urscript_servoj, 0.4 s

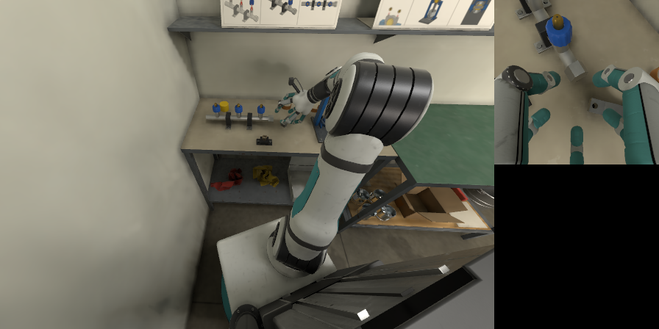R joints 40 13 102 44 61 46, 573 -228 100, 51 36 -78, -14 -86 -49, 73, tips 0 -45 147, 42 -14 147, 26 36 147, -26 36 147, -43 -14 146. Torso joints 412. Base. Camera 11 160 571, 57 -20 -80, -33 -94 0
servoj([0.6935, 0.2256, 1.7884, 0.7641, 1.0668, 0.7960])
rq_move(136)
set_thumb([0.000, -0.045, 0.147])
set_index([0.042, -0.014, 0.147])
set_middle([0.026, 0.036, 0.147])
set_ring([-0.026, 0.036, 0.147])
set_little([-0.043, -0.014, 0.146])
set_torso([0.412])
set_base([0.000, 0.000, 0.0000])

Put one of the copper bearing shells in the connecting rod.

servoj([0.6966, 0.2282, 1.7875, 0.7687, 1.0681, 0.7940])
rq_move(137)
set_thumb([0.000, -0.044, 0.147])
set_middle([0.026, 0.036, 0.146])
set_ring([-0.026, 0.037, 0.146])
set_little([-0.042, -0.014, 0.146])
set_base([0.005, -0.017, 0.0001])
